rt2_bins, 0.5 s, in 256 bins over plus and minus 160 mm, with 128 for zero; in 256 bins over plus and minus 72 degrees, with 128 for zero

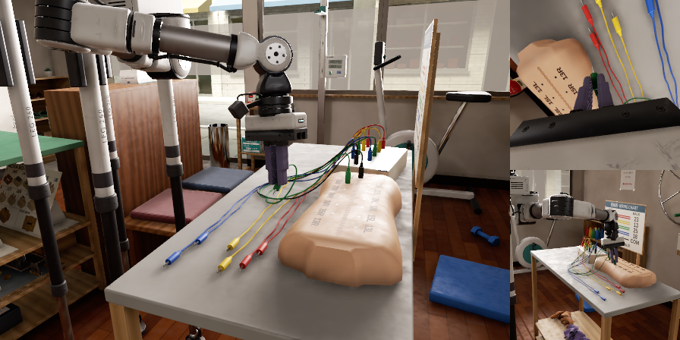R 629 -231 907, 9 -13 -99, -96 25 -12, 10. Base. Camera 847 -860 1130, -37 88 -30, 92 38 -3

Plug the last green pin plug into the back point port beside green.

0 199 221 129 185 118 107 255 128 128 128
